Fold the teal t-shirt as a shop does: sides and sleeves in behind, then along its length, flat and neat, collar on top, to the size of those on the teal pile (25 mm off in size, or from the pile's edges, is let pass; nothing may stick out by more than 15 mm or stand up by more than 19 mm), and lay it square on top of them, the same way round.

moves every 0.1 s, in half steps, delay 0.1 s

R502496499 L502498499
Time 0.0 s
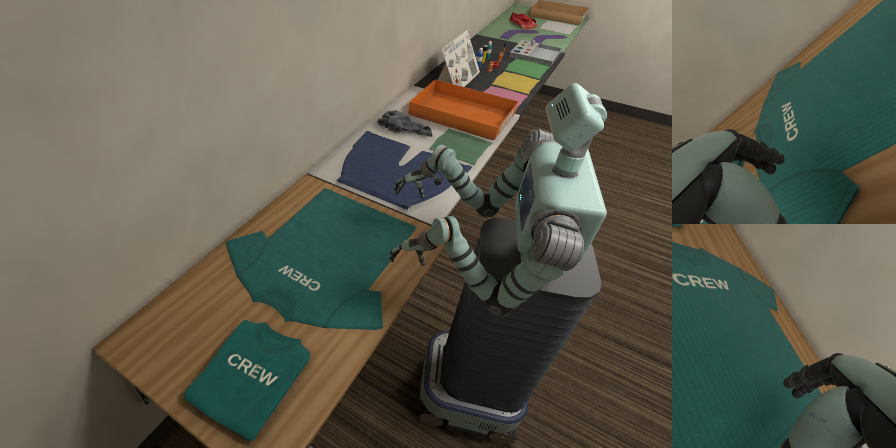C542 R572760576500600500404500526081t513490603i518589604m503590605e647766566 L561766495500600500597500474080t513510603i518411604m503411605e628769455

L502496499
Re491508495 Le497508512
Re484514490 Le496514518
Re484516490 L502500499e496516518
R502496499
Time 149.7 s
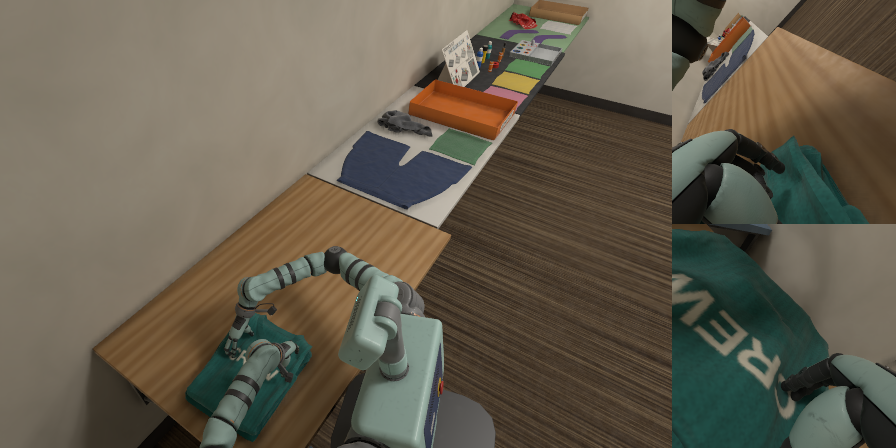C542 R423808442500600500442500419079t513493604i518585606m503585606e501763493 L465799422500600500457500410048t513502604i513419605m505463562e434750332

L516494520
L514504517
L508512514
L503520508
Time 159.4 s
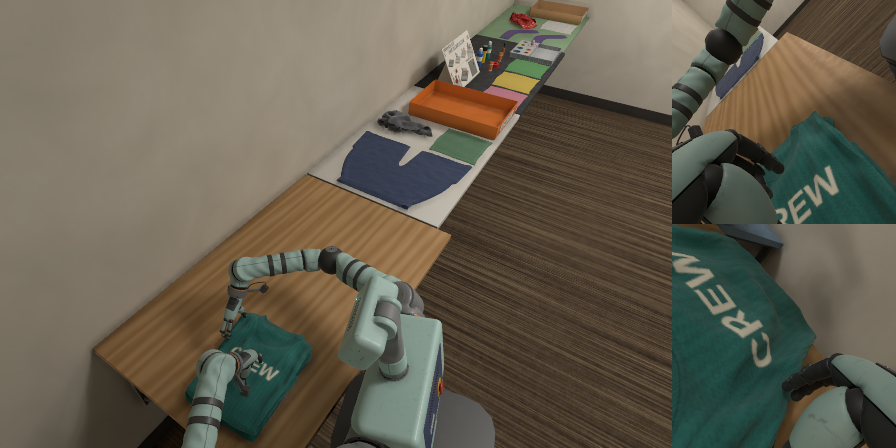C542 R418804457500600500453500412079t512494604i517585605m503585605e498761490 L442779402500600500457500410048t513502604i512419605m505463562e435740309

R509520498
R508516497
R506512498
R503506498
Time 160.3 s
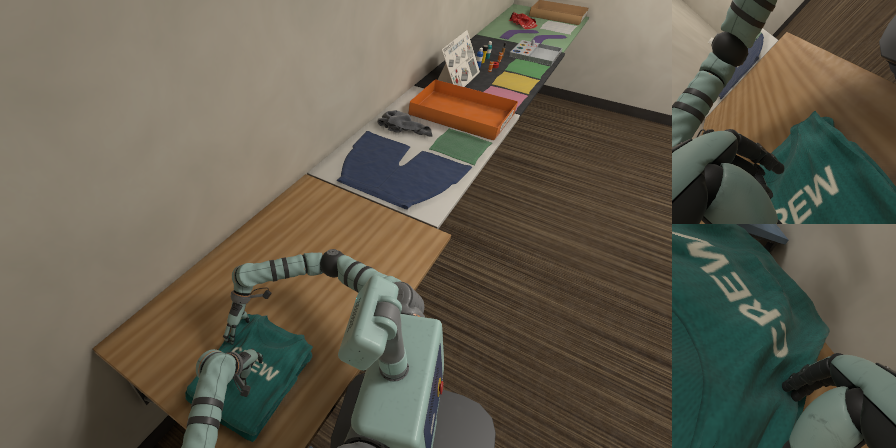C542 R419810456500600500453500412079t512494604i518585605m503585605e499764491 L442779402500600500457500410048t513502604i512419605m505463562e435740309

R502496499t501499500
R502488499
R502476499i500501500
R503462500m500500501
R503452500500502500500t500501500
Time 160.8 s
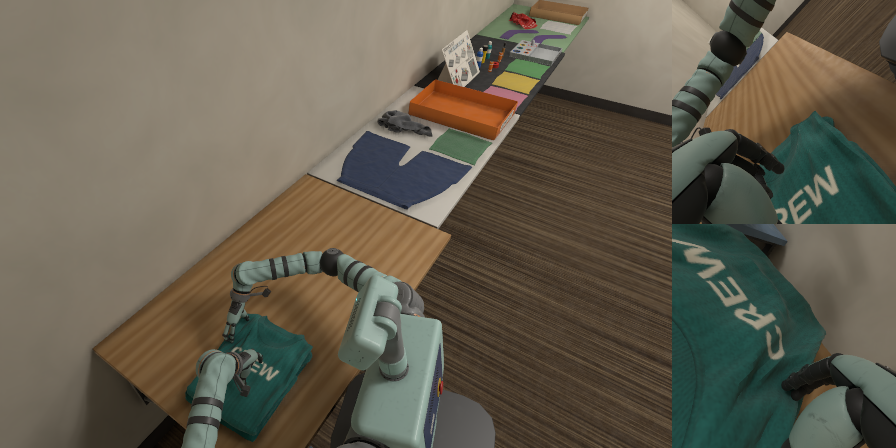C542 R419805457500600500453500412080t513493604i518586605m504585605e499762491 L441779402500600500457500410048t513502604i512419605m505463562e435740309

R503450500i500499500
R502450503500502500500
R503450508500504500500
R504450512500506500500
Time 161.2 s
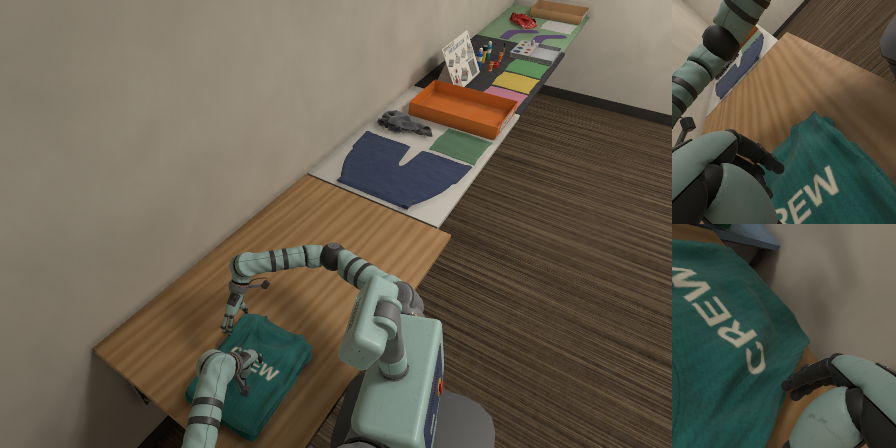C542 R419795458500600500451500413079t513494604i518585605m504585606e500756493 L441779402500600500457500410048t513502604i512419605m505463562e435740309

R504452518500506500500
R505454522500506500500
R506456523500506500500
R507456525500508500500e505472506
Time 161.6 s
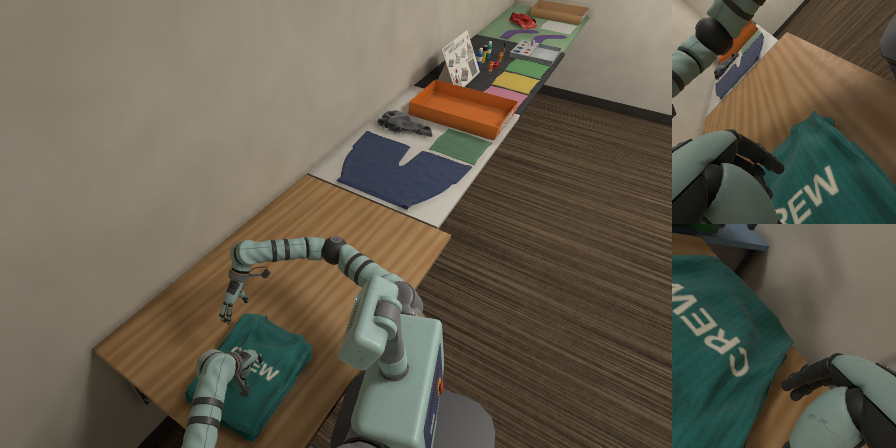C542 R420785462500600500447500415079t513494604i518585605m504585606e501751495 L442779402500600500457500410048t513502604i512419605m505463562e435740309

R509458524500508500500
R510462525500508500500
R509468521500506500500
R507478515500504500500
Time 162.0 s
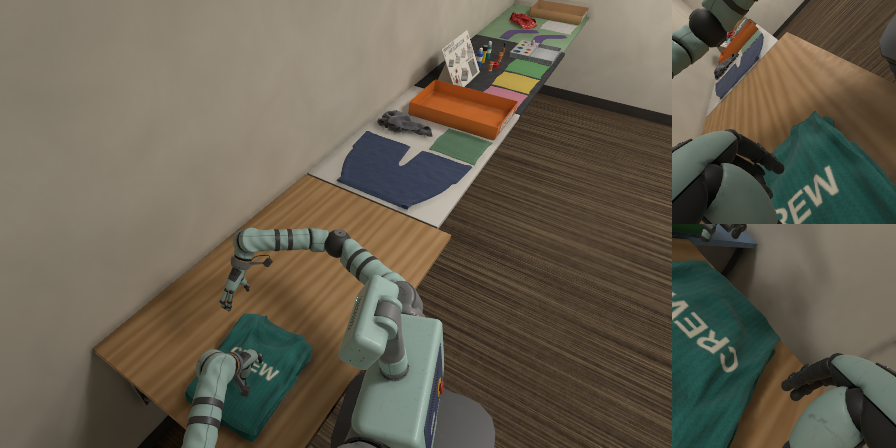C542 R421777468500600500442500418079t513494604i518585605m504585606e504746497 L442779402500600500457500410048t513502604i512419605m505463562e435740309

R503488508
R503494500500502500500
hold
hold
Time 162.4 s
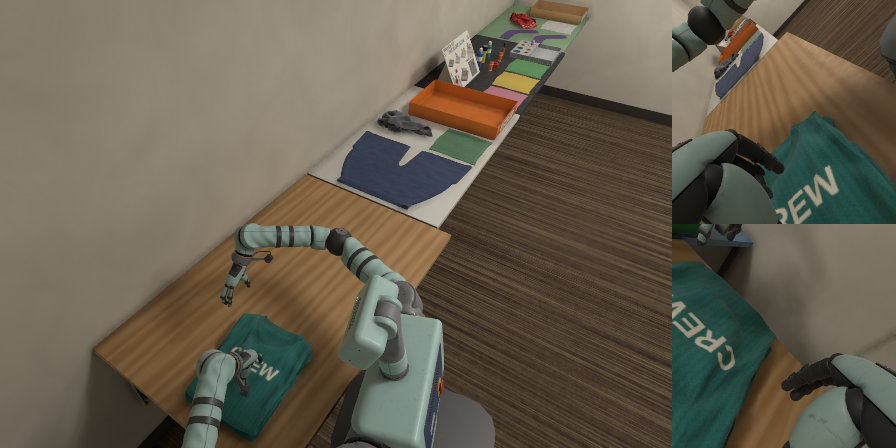C542 R421776469500600500441500419079t513494604i518585605m504585606e504746497 L441779402500600500457500410048t513502604i512419605m505463562e435740309

R522492493
R544488488
R557486485
R560484483
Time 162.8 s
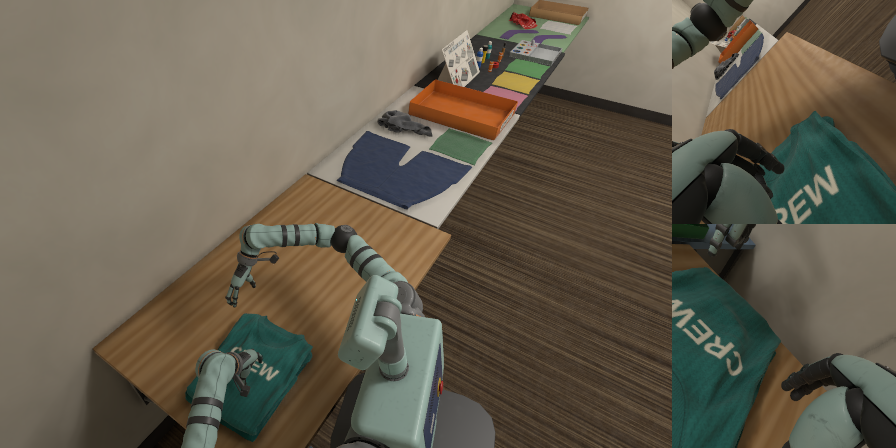C542 R429775467500600500441500419079t513494604i518585605m504585606e511745501 L442779402500600500457500410048t513502604i512419605m505463562e435740309

R558484482
R549486484
R528492490
R509496495
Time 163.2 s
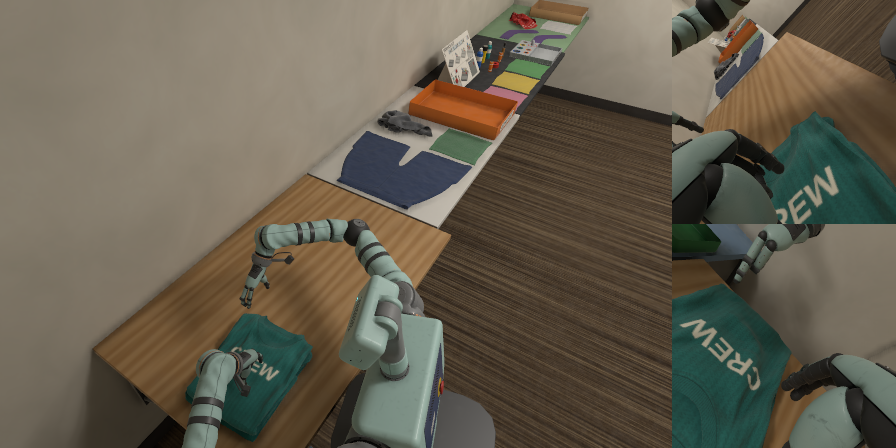C542 R439773464500600500441500419079t513494604i518585605m504585606e519743505 L442779402500600500457500410048t513502604i512419605m505463562e435740309

hold
hold
R494498489 L502498496
R487502477 L501500492
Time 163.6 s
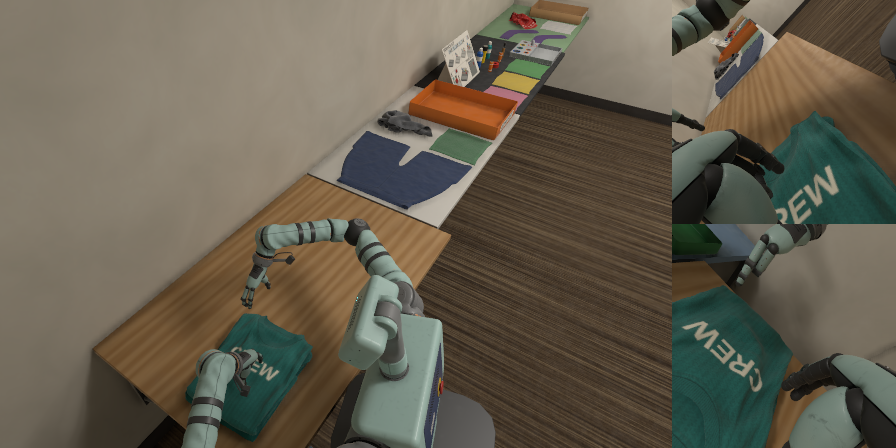C542 R438773464500600500441500419079t513494604i518585605m504585606e518743505 L441779402500600500457500410048t513502604i512419605m505463562e435740309

R476506463 L499504486
R466510453 L498506484
R458514444 L496508482
R456514441 L497508480
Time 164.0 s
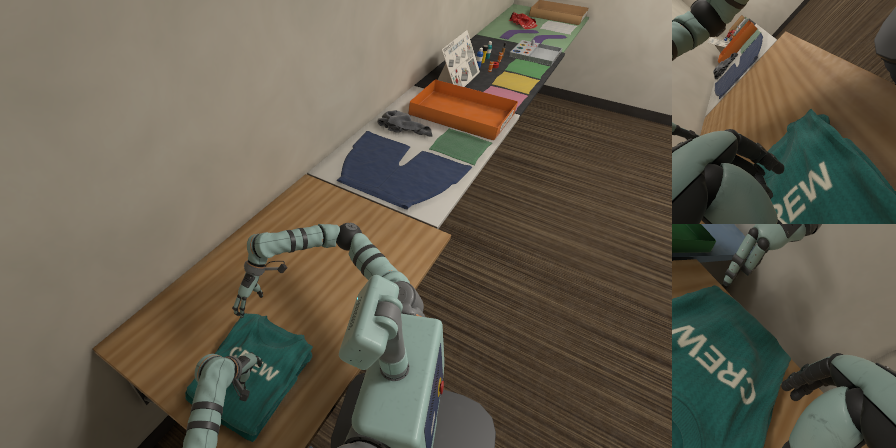C542 R430776454500600500441500419079t513494604i518585605m504585606e509745500 L441781399500600500457500410048t513502604i512419605m505463562e435742306

R454516439 L497506480
R456514438 L497506480
R456514438 L497508480
R454514439e446506451 L498508481
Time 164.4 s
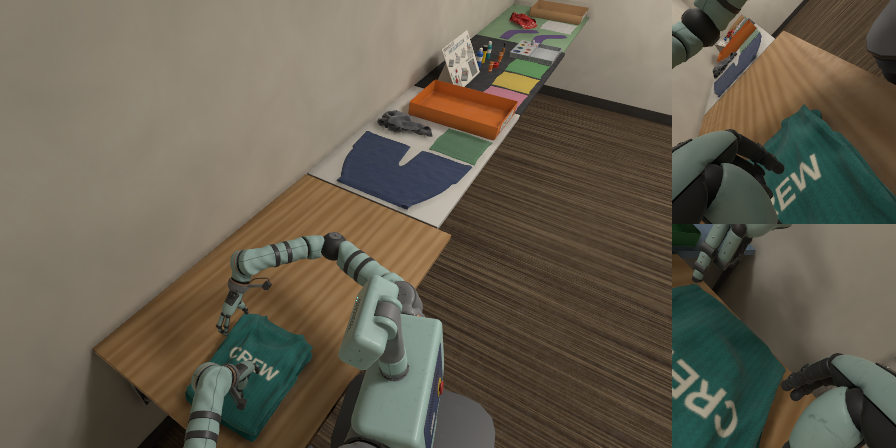C542 R420780441501600500441500419079t513494604i518585605m504585606e497748491 L439783395500600500457500410048t513502604i512419605m505463562e436743302

R454516439e449504449 L497508480
R454516439 L497508480
R454514439 L498508481
R456514441 L498508481
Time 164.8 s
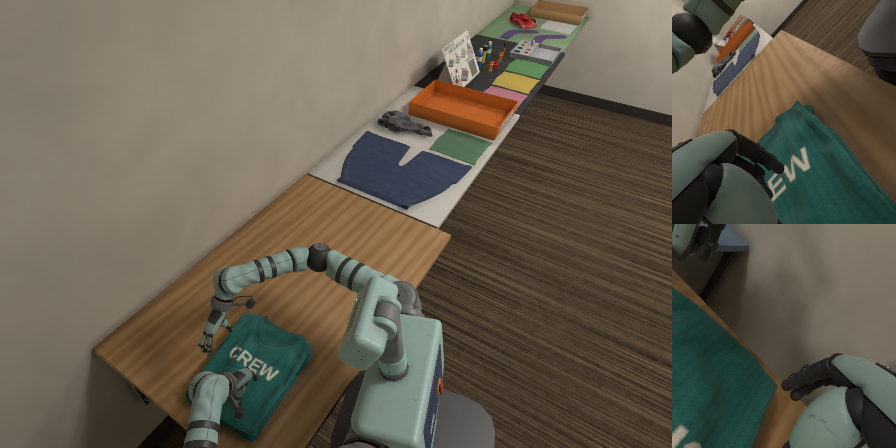C542 R409784427501600500441501419079t513494604i518585605m504585606e486749479 L438786390500600500457500410048t513502604i512419605m505463562e438744298

R459514445 L498506484
R464512452 L499506486
R473508463 L498504488
R483504475 L499500493
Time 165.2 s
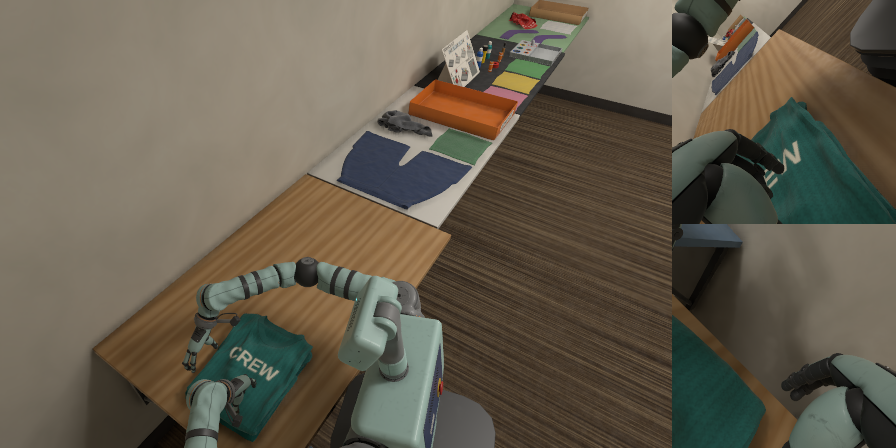C542 R401787417501600500441501419079t513494604i518585605m504585606e479750466 L437787387500600500457500410048t513502604i512419605m505463562e439745296

R494500489
L503498500
hold
hold
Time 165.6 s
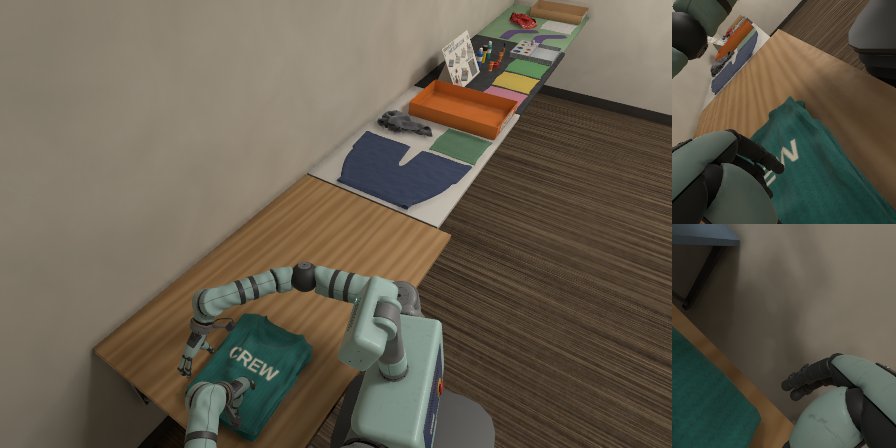C542 R399788415500600500441500419079t513494604i518585605m504585606e478750465 L437788386500600500457500410048t513502604i512419605m505463562e439745295

hold
hold
L504496502
R504496502
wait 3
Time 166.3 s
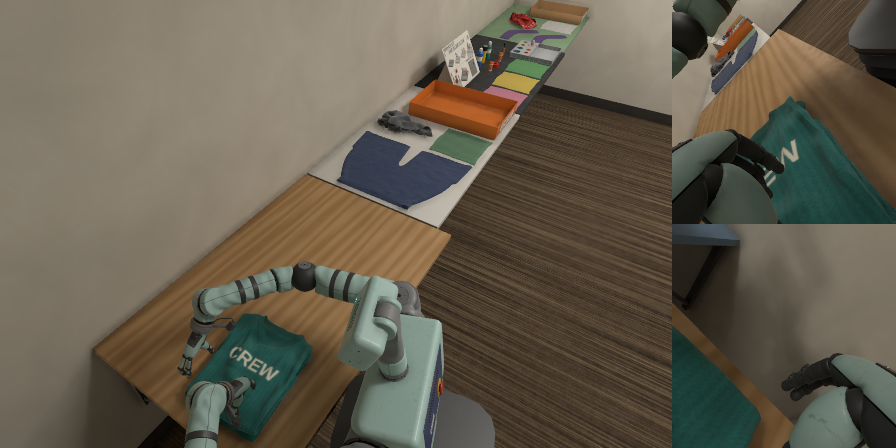C542 R400787415500600500441500419079t513494604i518585605m504585606e478750465 L437788387500600500457500410048t513502604i512419605m505463562e439745295

R504504502 L507504502
R505514503 L512512503
R507522505 L515522503
R507528505 L517528505
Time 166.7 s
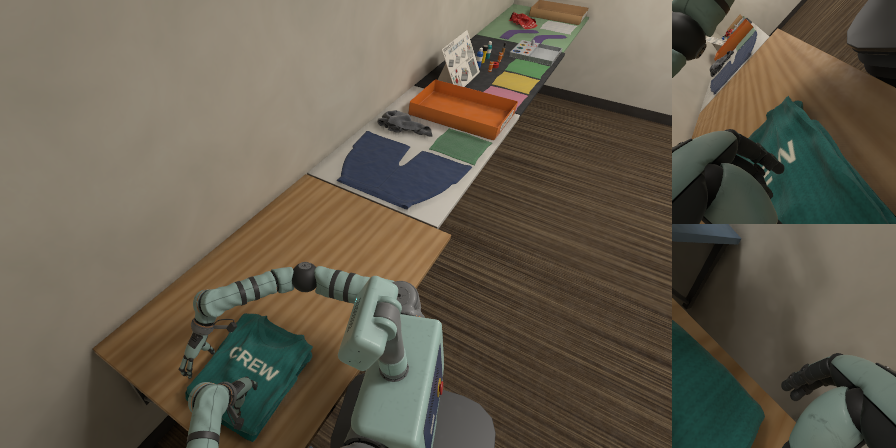C542 R400791416500600500441500419079t513494604i518585605m504585606e478752465 L439791387500600500457500410048t513502604i512419605m505463562e439747295

R505532503 L519530505
R507532502 L519530505
R507530502 L515530503e499514506
R505532503 L512532503
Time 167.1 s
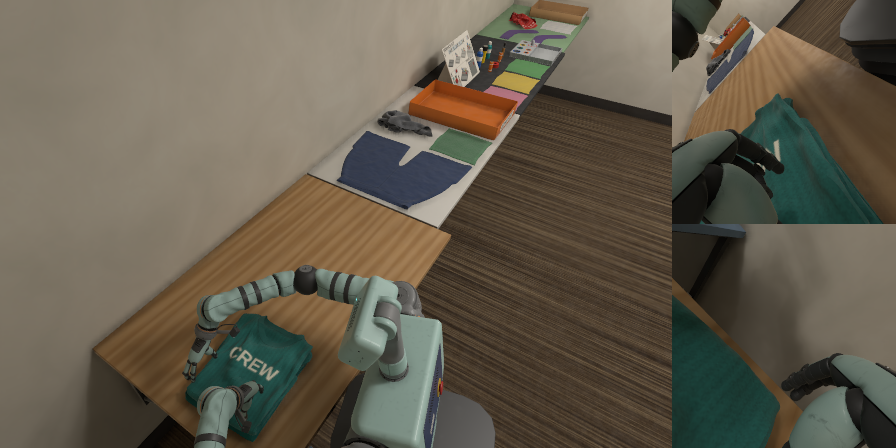C542 R401798416500600500441500419079t513494604i518585605m504585606e479756466 L442798388500600500457500410048t513502604i512419605m505463562e439750296

R504532502 L510534503
R504532499 L507534502
R503532500 L506534501
R503530500 L506532501
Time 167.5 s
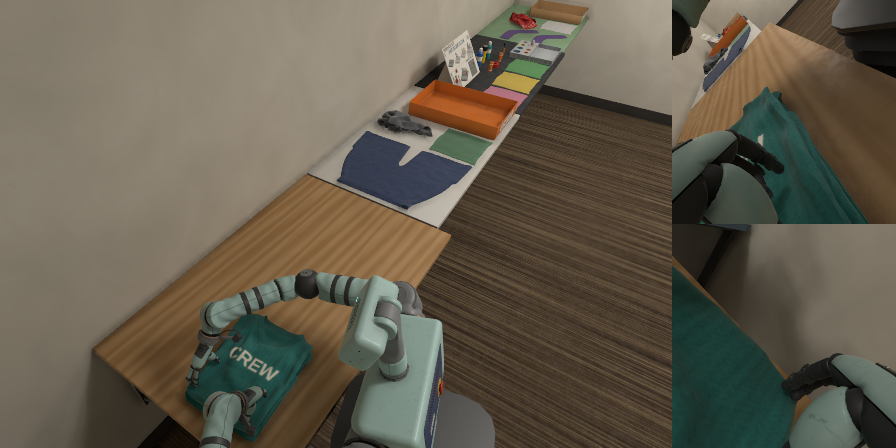C542 R401806417500600500441500419079t513494604i518585605m504585606e480761465 L444806388500600500457500410048t513502604i512419605m505463562e439755296

R504524502 L503524500
R504516502 L503518500
R503506498 L503508500
R502500496 L502500499
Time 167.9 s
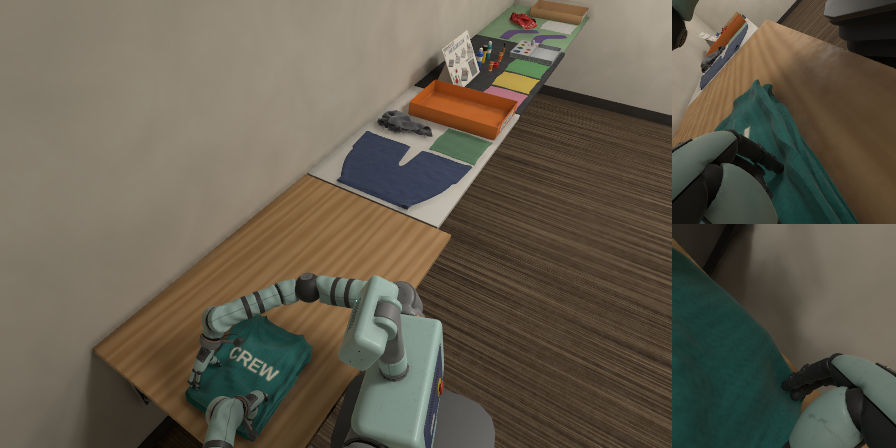C542 R401811416500600500441500419079t513494604i518585605m504585606e480763464 L444811388500600500457500410048t513502604i512419605m505463562e440758297

R499498496 L500498497i501500500
R499498496 L499498496
R498498494m499500499 L499498496
R499498493i499500500 L499498496
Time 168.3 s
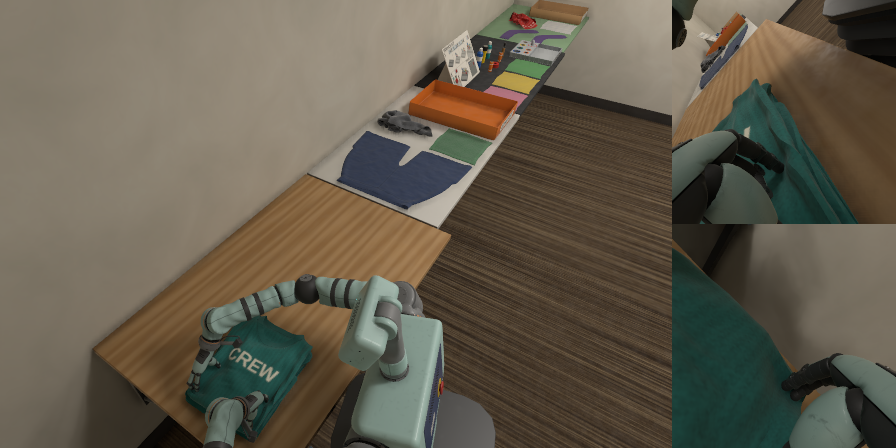C542 R400811415500600500441500419079t513493604i518585605m504585605e479763463 L443811388500600500457500410048t513502604i513419605m505463562e440758296

R499496493 L499498496
R498496494t499501500m500501500 L499498496
R498498494i500501500 L499498496i500501500
hold
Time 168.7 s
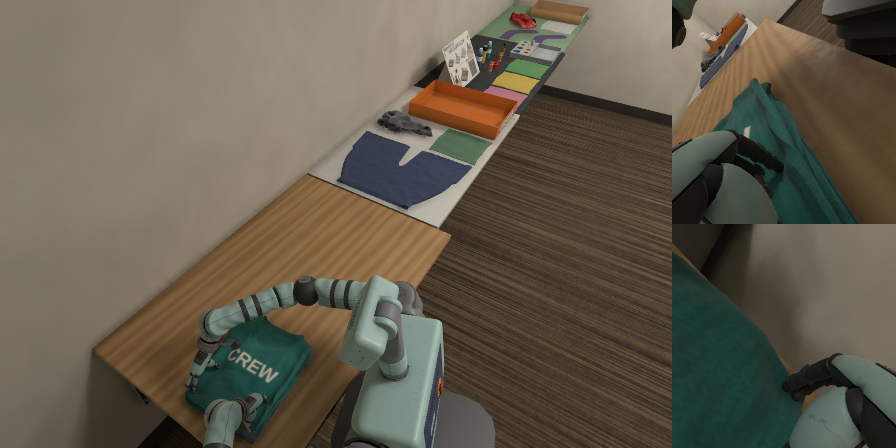C542 R399811414500600500441500419080t512493604i517585605m503585605e479763461 L443811387500600500457500410049t513502604i513419605m505463562e440758295

R502496499t500501500
Rm500500501
Lt499500500
Rt500502500
Ri501501500
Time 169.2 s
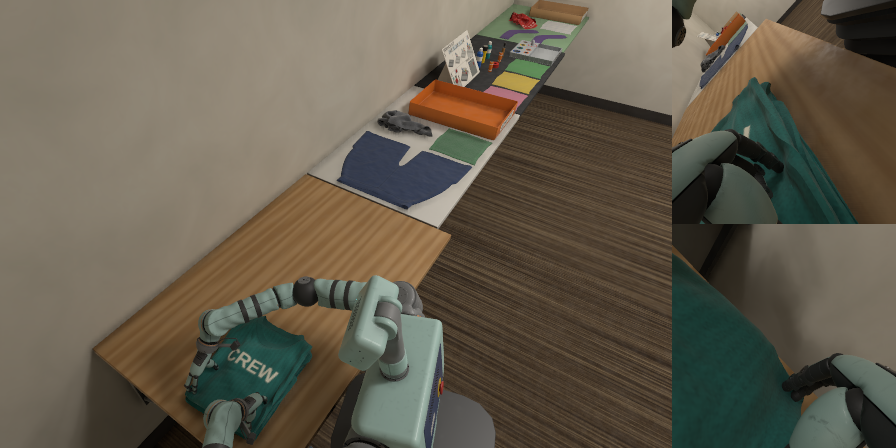C542 R399811414500600500441500419079t512494604i517586605m503585606e479763460 L443811387500600500457500410048t512502604i513419605m505463562e440758295

Rt501503501 L502496499i499501500
R504490499t501504501i501500500 L502488499
R504480499 L503478500
R503468500m501501499 L503468500
R503460500t500498501 L503460500t501500500
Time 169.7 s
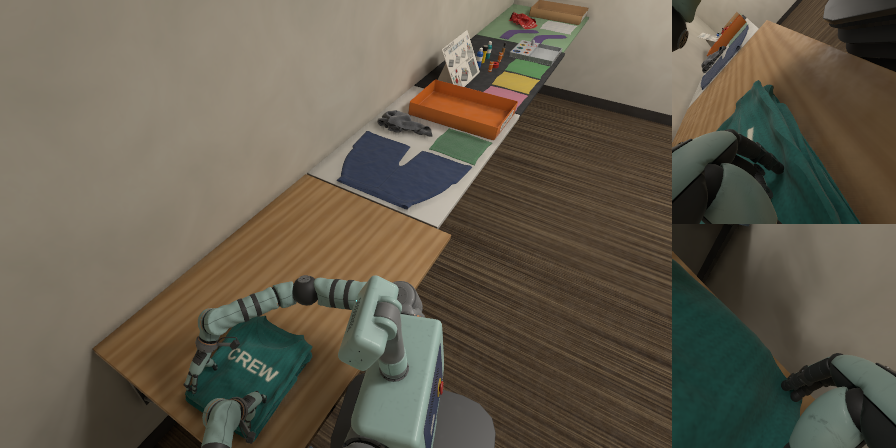C542 R399807414500600500441500419075t513497604i518585605m503585606e478761461 L443807386500600500457500410048t512502604i512420605m505463562e440755295

R504454502t500497500i499500500m500500499e495474504 L500454500i501500500
R504454502t500497500e495472504 L498454501
R504456502m499500500 L494456502
R504456505t500499500 L491458502
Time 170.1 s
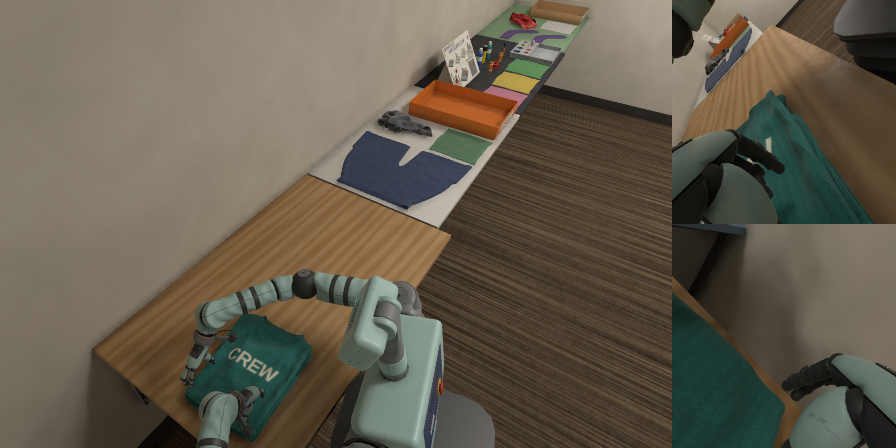C542 R399798414500600500441500419079t513494605i517585605m503585605e478756463 L442798386500600500457500410048t513502604i513420605m505463562e439750295

R505456506 L488458502
R508456507 L486458501
R507462505 L488464502
R505470503 L491470502
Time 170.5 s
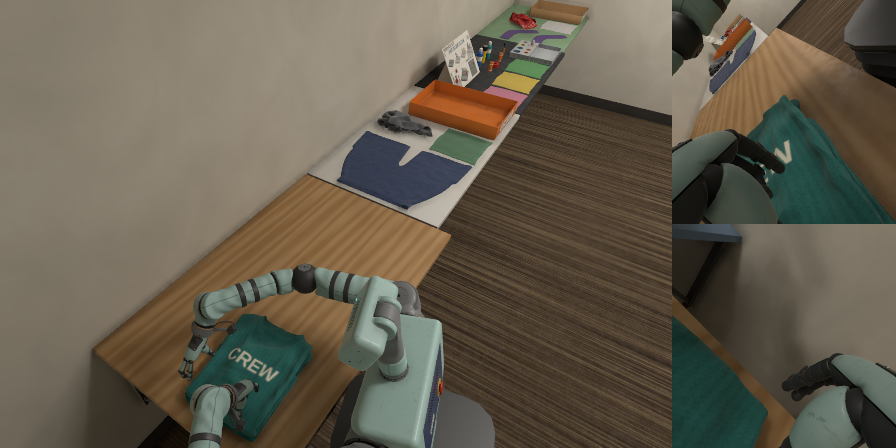C542 R400789415500600500441500419079t513493604i517585605m503585605e478751465 L438789387500600500457500410048t513502604i513420605m505463562e439746295

R502482503 L496482501
hold
R503496500
hold
R504496502 Lt500501500i500499500
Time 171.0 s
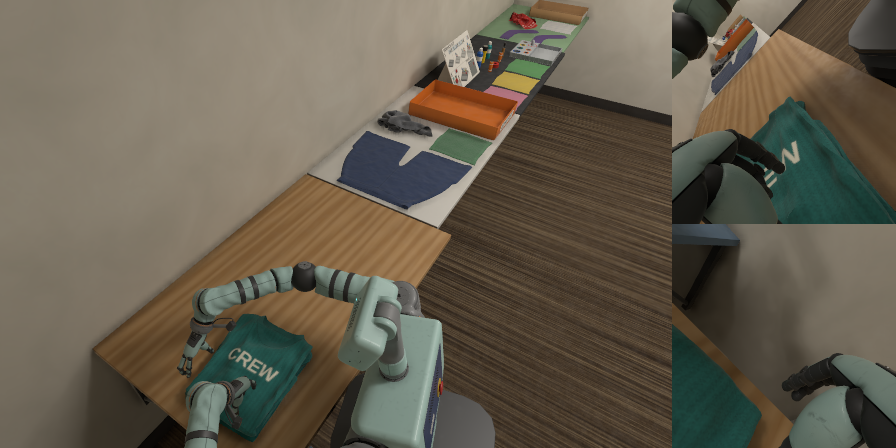C542 R399787415500600500441500419079t513493604i517585605m503585605e478750465 L437788387500600500457500410048t513502604i513420605m505463562e439745295

R512494508 L503494500
R522488515 L504488502
R534482527 L507482502i500499500
R545478538t500499500i500501500m500501501 L508478501
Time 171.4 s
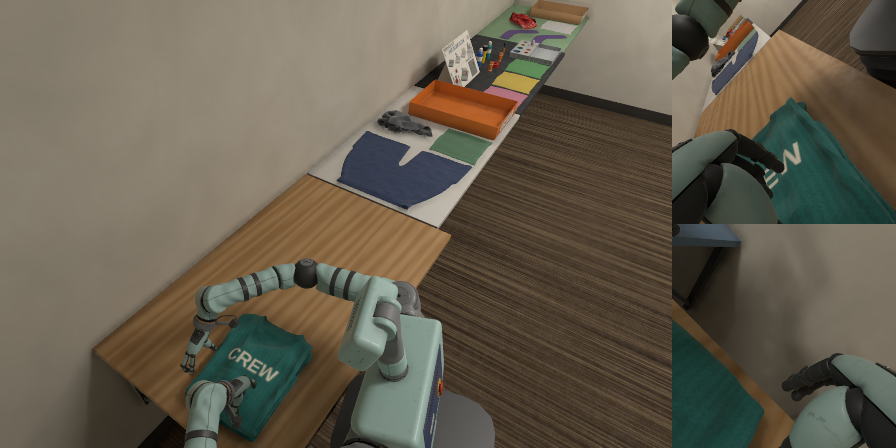C542 R403786419500600500441500419079t513493604i517585605m503585605e481750471 L438786387500600500457500410049t513503604i513418605m505463562e439744295

R556472545 L510472503t500501500i500499500
R564468551t500499500 L510468503
R566468555 L511466501t500502500i500498500
R566466555t500499500i500501500m500501500 L511468501t500501500i500499500
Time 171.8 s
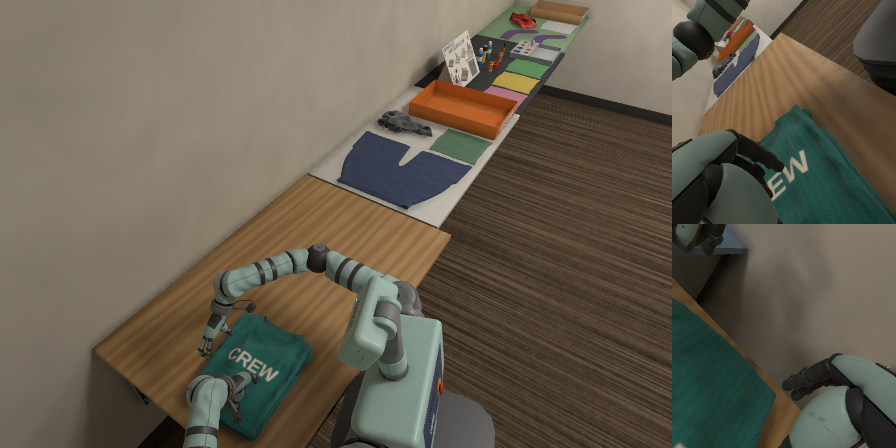C542 R416780429499600500441500419081t513492604i517586605m503587606e491747485 L440780387500600500457500410051t513504604i513417605m505463562e439741295

R566466555e554478555 L510468503t500502500i500498500
R566466555t500499500 L510468503t500501500i500500501
R565466553i500501500 L510466503t500502500i500498500
R564466554t500499500i500501500m500501500 L511466501i500499500
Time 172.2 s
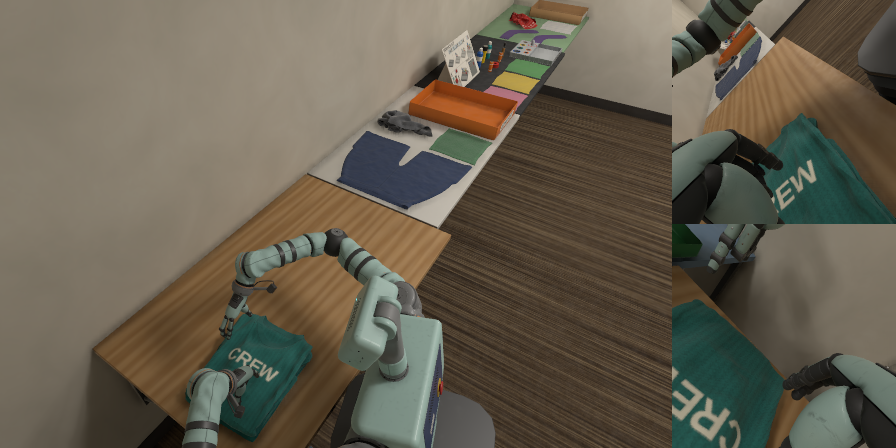C542 R430773441499600500441500419081t513492604i517587605m503587606e504743497 L441773388500600500457500410054t513506604i513415605m505463562e439737296

R564468554 L511468501t500502499i500498499e501478504
R565466553 L508468501t500501500
R566466555t500499500i500501500m500501500 L508468501t500502499i500498499
R565466553 L510468500t500499500i500501500
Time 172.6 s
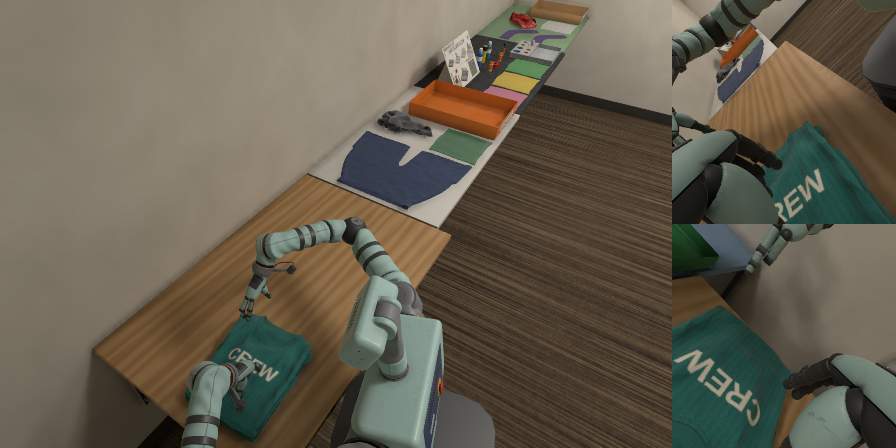C542 R444766454499600500441500419081t513491604i518588605m503588606e520738505 L443766388500600500457500410057t513508604i513413604m505463562e439732297

R560470550i500501500 L510470500t500502500i500498500
R552472543 L508474501t500498501i500502501
R540478532 L506480501t500503500i500498500
R529482523 L504484499
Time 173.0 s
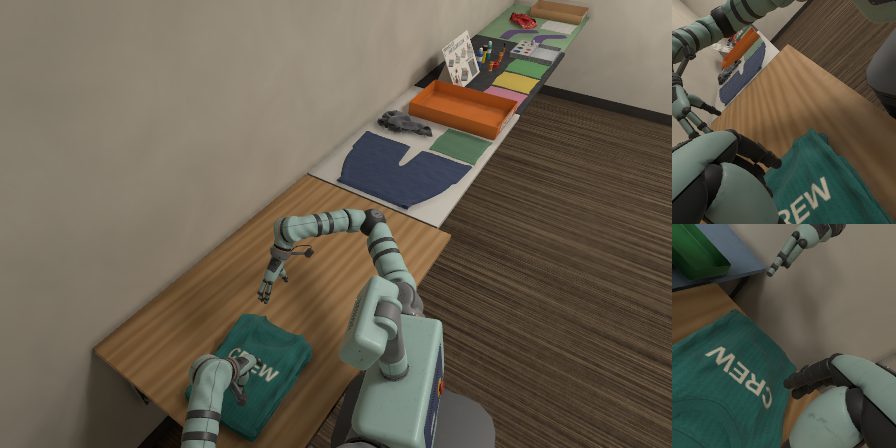C542 R455761463499600500441500419081t513490603i518589604m503589606e533734509 L445761389500600500457500410057t513508604i513413605m505463562e440730297

R517490512
L502494499
R502496499
hold
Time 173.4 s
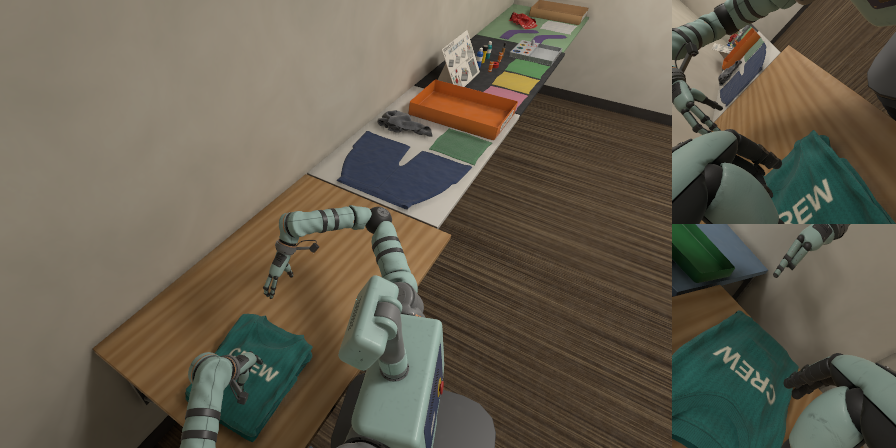C542 R457760465500600500441500419081t513490603i518589604m503589606e535733509 L445760389500600500457500410060t513511603i513413604m505463562e440729298

hold
L503498498
hold
R499498496 L502498496
L502498496
hold
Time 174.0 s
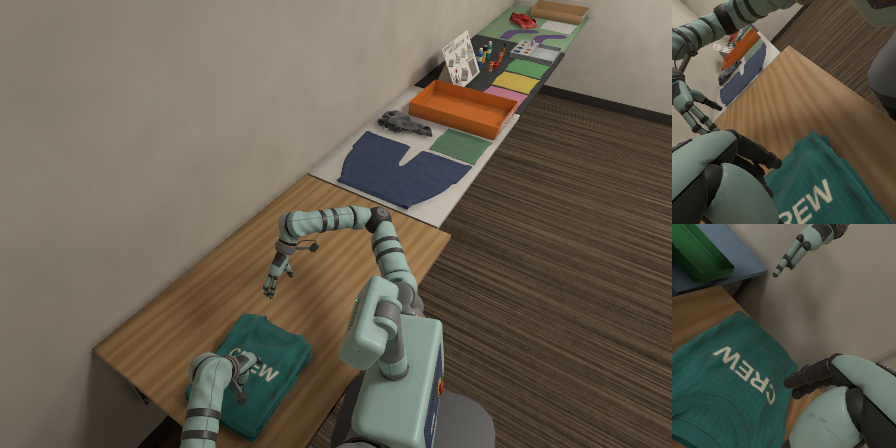C542 R457760465500600500441500419081t513490603i518589604m503589606e535734509 L445760388500600500457500410060t513511603i513413604m505463562e440729297

R503496498
hold
hold
hold
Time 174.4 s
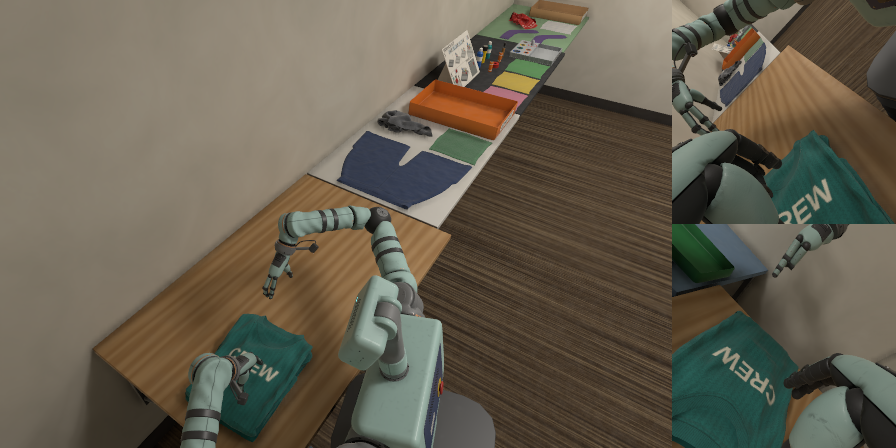C542 R457760464500600500441500419081t513490603i518589604m503589606e535734509 L445760388500600500457500410060t513511603i513413604m505463562e440729297

hold
hold
hold
hold
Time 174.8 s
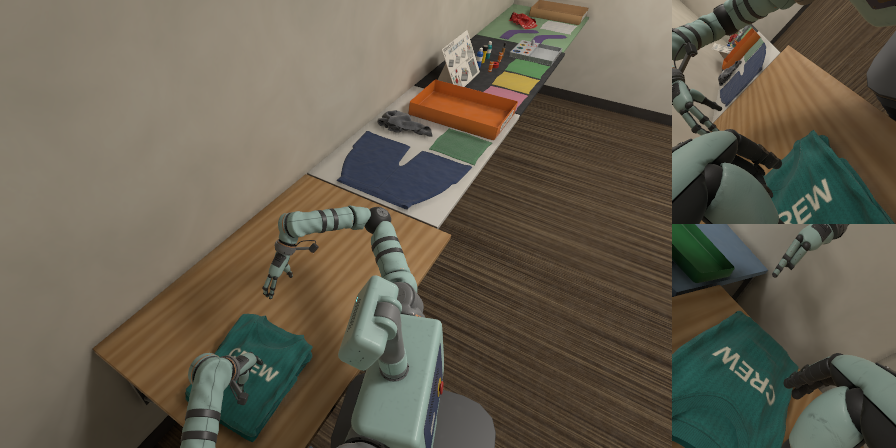C542 R457760464500600500441500419081t513490603i518589604m503589606e535734509 L445760388500600500457500410060t513511603i513413604m505463562e440729297

hold
hold
hold
hold
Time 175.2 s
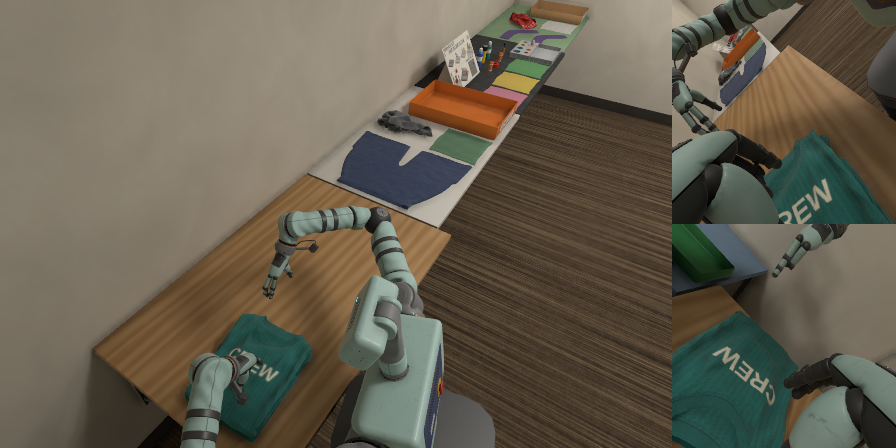C542 R457760464500600500441500419081t513490603i518589604m503589606e535734509 L445760388500600500457500410060t513511603i513413604m505463562e440729297

done
